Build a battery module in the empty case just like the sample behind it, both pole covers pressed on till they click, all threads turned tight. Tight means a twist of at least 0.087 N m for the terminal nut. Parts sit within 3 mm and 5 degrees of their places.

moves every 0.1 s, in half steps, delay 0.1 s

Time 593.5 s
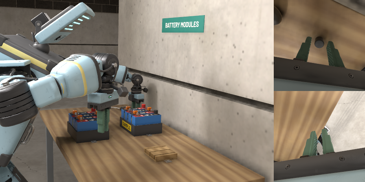C510 R475580493500600500454500411013e424546438 L501625725500600500553500415037e428549708

hold
hold
hold
L500500500500500500463
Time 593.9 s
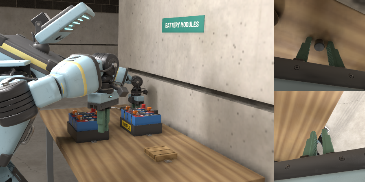C510 R475579493500600500454500411013e424546438 L501627725500600500553500415037e429551708

hold
hold
hold
L498490492500502500500
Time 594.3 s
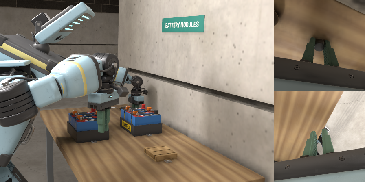C510 R475579493500600500454500411013e424546438 L501627725500600500553500415020e429551708

L491472476500510500500
L481448451500520500500
L469428423500530500500e458448526
L463414403500538500500
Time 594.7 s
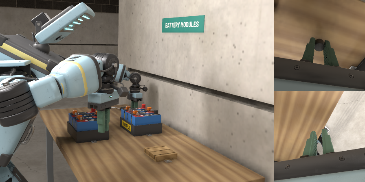C510 R475579493500600500454500411013e424546438 L498619718500600500544500410020e425546711

L456404387499546502500
L452404378499550502500
L452414375499550502500
L452430375499550502500e499468495
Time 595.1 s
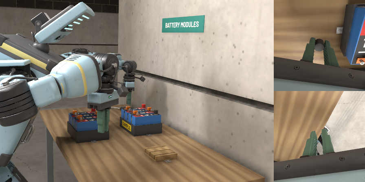C510 R475579493500600500454500411013e424546438 L490599693501600501511500401020e416536715

L453462373499552502500e513470487
L453488373499552502500
L453500373499550502500
L454500374499550502500
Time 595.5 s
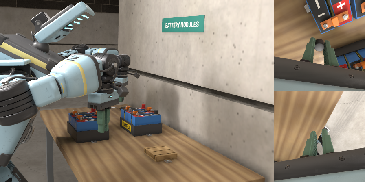C510 R475579493500600500454500411013e424545438 L480592665500600501473501404020e418530713

L454500374499552502500e551478458
L454500374499552502500
L453500373500550500500
L453502376500548500500
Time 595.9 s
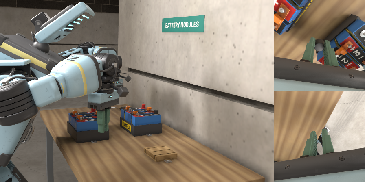C510 R475579493500600500454500411013e424545438 L470592637500600501438500421020e429527704

L460502389497544501500e559484426
L467504408497538501500
L480512441500524500500
L488520469499512502500
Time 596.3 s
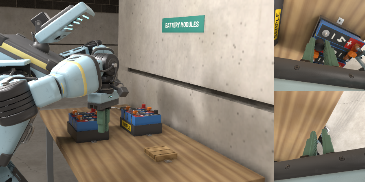C510 R475579493500600500454500411013e424546438 L462593615500600500417500444020e442523690

L497514489
hold
L500500500
hold
hold
